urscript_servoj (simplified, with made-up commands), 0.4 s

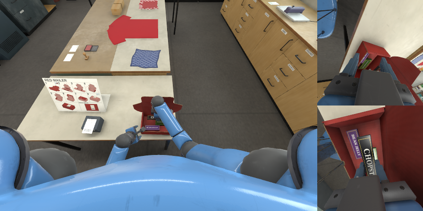R joints -31 12 87 0 -99 -58, 453 5 919, 0 0 -100, 100 -3 0, 31. L joints -15 -33 126 0 -63 123, 336 147 934, 48 -13 -87, 84 34 42, 64. Torso joints 810. Base. Head 0 60. Camera 97 0 1719, 50 0 -87, 0 -100 0
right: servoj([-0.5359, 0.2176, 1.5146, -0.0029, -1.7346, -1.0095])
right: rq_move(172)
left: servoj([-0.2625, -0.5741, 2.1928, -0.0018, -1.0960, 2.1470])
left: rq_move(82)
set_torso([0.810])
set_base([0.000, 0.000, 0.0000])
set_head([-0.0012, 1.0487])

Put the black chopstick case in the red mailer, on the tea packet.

right: servoj([-0.5457, 0.2470, 1.2612, -0.0031, -1.5105, -0.9990])
right: rq_move(255)
